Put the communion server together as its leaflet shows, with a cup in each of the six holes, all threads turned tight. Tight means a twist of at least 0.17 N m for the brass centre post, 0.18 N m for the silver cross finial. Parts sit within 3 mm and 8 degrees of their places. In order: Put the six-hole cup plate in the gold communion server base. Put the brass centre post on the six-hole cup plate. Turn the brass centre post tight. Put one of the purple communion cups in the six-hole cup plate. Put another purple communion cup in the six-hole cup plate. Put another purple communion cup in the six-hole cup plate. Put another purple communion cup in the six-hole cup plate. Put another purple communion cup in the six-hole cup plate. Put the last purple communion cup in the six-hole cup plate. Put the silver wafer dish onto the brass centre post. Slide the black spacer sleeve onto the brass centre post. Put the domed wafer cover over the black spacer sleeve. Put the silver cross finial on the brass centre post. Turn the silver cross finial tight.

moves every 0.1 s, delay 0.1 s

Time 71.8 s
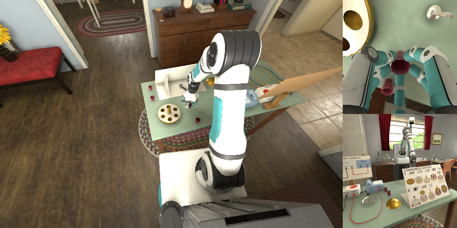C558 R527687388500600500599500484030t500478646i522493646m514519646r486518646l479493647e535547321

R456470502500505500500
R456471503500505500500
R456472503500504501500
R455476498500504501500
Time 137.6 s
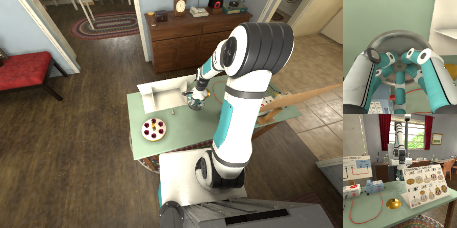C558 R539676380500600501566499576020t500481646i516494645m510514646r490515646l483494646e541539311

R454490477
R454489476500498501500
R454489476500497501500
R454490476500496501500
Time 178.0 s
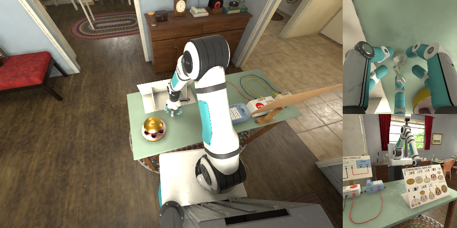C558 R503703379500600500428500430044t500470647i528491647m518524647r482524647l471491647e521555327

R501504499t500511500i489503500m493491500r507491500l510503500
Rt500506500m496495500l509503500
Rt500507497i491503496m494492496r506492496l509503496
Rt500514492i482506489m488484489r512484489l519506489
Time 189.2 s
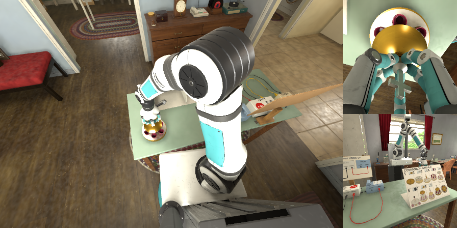C558 R469673344500600500449500414018t500484645i517495646m510513646r490514646l483496646e517536294

R501498500500554500500
R501498499500554500500
R501498500500553500500m485483486l523504486
R501498500500553500500
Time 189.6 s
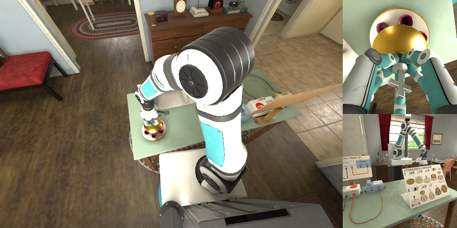C558 R469673344500600500403500476017t500484646i517495646m510513646r490514646l484495646e516536294

R501498500500554500500
R501498500500554500500
R501498500500554500500
R501498500501554500500
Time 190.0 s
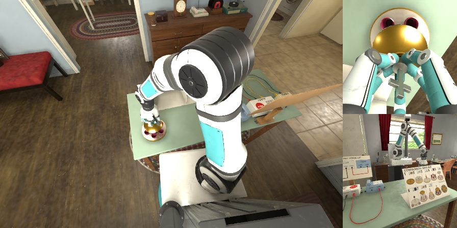C558 R469673344500600499415500553017t500483646i517495646m510513646r490514645l484495646e516536294

R501498500501553500500
R501498500500553500500
R501498500500554500500
R501498500500554500500
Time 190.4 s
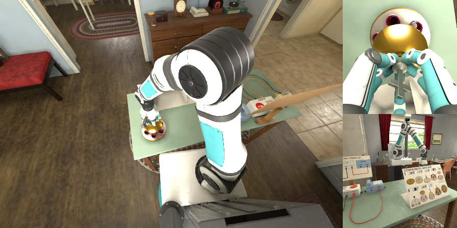C558 R469673344500600500478500598017t500483646i517495646m510513646r490513645l484495646e516536294

R501498500500553500500
R502498500500553501500m485484486r514483487
R502498499501554500500
R501498499500554500500
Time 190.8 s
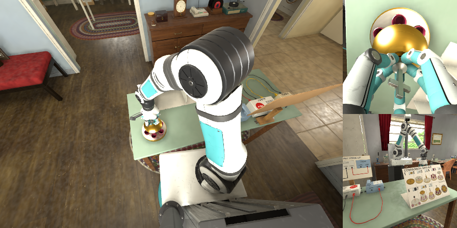C558 R469673344500600500555500584017t500483646i517495646m510513646r490513646l484495646e516536294

R501498500500554500500
R501498500500554500500
R501498499501553500500
R501498499501553500500
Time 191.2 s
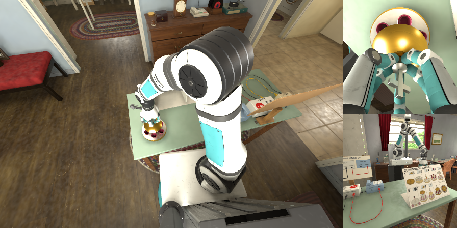C558 R469674344500600500598500520017t500483646i516495646m510513646r490513646l483495646e516536294

R501498499500554500500t500508496i489503494m492491494r508491494l512502494
R501498500500554500500t500499500i499500500m500499500r500499500l501500500
R501498500500544500500i501500500m500501500r500501500l499500500
R501498499500523500500
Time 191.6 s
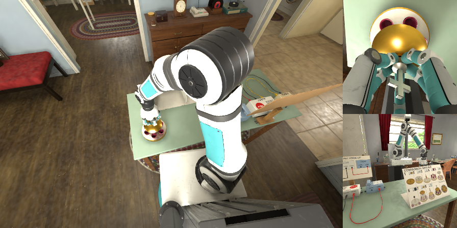C558 R469673344500600500585500448021t500482646i518494646m511515647r489515647l481495647e516536294

R501499499t500500499i501500499m500501499r500500499l500499499
Rt500499499r499500499l500499499
Rt500495499i505499499m502504499r497503499l496498499
Rt500493501i505498501m504506500r496505500l494497500
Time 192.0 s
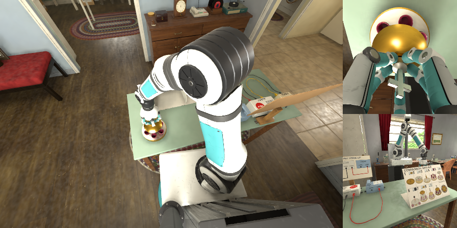C558 R469673344500600500582499443024t500480645i519494645m512516646r488516646l480494646e516536294

Rt500495501l495498500
R501499499500490500500m502503501r498503501
R501499499500470500500
R501499500500454500500i501500500
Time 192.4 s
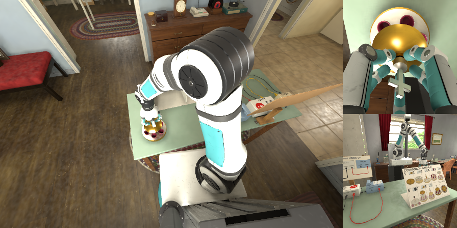C558 R469673344500600500592499461035t500475646i523492646m515521646r485520646l475492646e516536294

R502499500500448501500
R502499499500447501500
R501499499500447500500
R500499499500448500500
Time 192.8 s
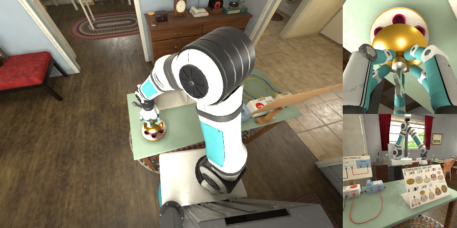C558 R469673344500600500593500537035t500475646i524492646m515521646r485521646l475492646e516536294

R501499499500448500500
R502499499500447500500
R501499499500447500500
R501499500500448500500
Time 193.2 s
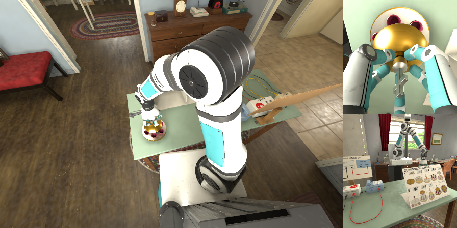C558 R469673344500600500540500592035t500475646i524492646m515521646r485521646l475492646e516535293

R501499500500448500500
R501499499500448500500
R501499499500447500500
R501499499500447500500
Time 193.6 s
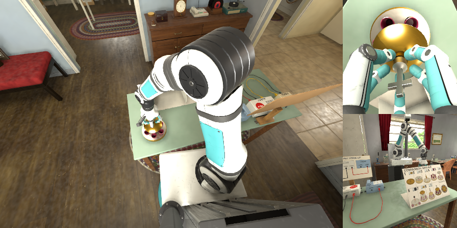C558 R469673344500600500464500593035t500475646i524492646m515521646r485521646l475492646e516535293

R501499500500448500500
R501499499500448500500
R501499499500447500500
R501499499500447500500
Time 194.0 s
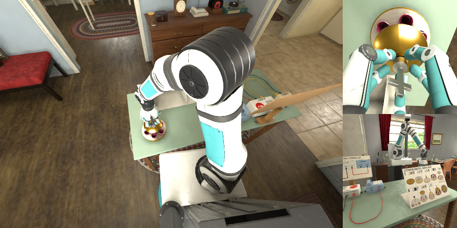C558 R469673344500600500409500541035t500475646i524492646m515521646r485521646l475492646e517535293

R501499500500448500500
R501499500500448500500
R501499499500447500500
R501498499500447500500
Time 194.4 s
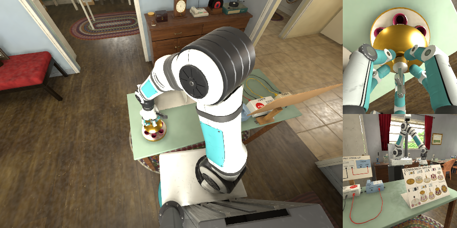C558 R469673344500600500406500465035t500475646i524492646m515521646r485521646l475492646e517535293

R501498499500448500500
R501499499500448500500
R501499499500447500500
R501499499500447500500
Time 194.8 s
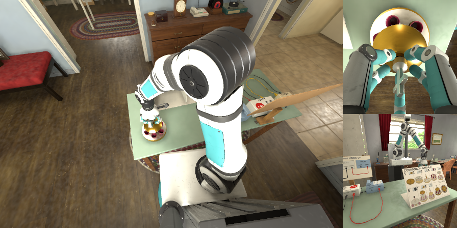C558 R469673344500600500458500409035t500475646i524492646m515521646r485521646l475492646e517535293

R501499499500448500500
R501499499500448500500t500502500i497501500m499498500r502498500l502501500
R501499500500447500500t500506500i494502500m497495500r504495500l505502500
R501499500500457500500t500509500i491503500m495492500r506492500l509503500
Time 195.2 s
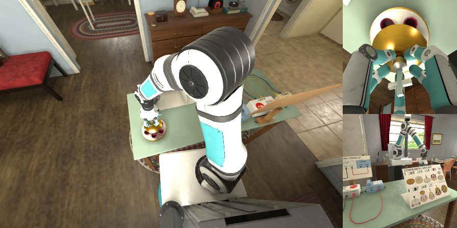C558 R469673344500600500534500406031t500477646i522493647m514519647r486519647l477493646e516535293

R501499499500478501500t500504500i495501500m497496500r503496500l509503500
R501499499t500504500i495501500m497496500r503496500l505501500
Rt500501500i498500499m499499499r501498499l501500500
R501499499500500500500t500507497i490503495m494492495r507491495l508502495
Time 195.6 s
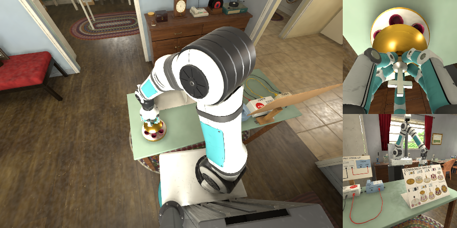C558 R469673344500600500552500414022t500481647i518494647m511515647r488516648l483494647e517535293

R501500499500510500500t500513492i482506488m489485489r512484488l517505489
R501500499500531500500t500518489i476508484m486480485r515479484l522507485
R501499499500547500500
R501498499500553500500t500516491i478509486
